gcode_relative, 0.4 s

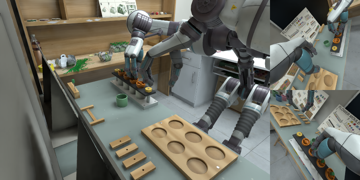R 559 -263 114, 4 4 -100, 92 38 5, 0, tips 21 47 153, 34 66 155, 9 69 154. L 625 -27 176, 1 -1 -100, -64 77 -1, 49, tips 21 -23 153, 34 -93 154, 9 -93 154. Camera 1020 336 408, -55 -71 -45, -79 62 -2

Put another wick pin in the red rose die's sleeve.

T1 G91 G1 X0.0 Y0.0 Z1.5 A0.0 B0.0 C0.0 S3.1
T1 M100 (thumb) -1.0 -6.2 1.1
T1 M100 (index) 1.4 5.6 2.0
T1 M100 (middle) 0.2 3.5 1.2
T2 G91 G1 X0.0 Y0.0 Z0.0 A0.0 B0.0 C0.0 S48.9
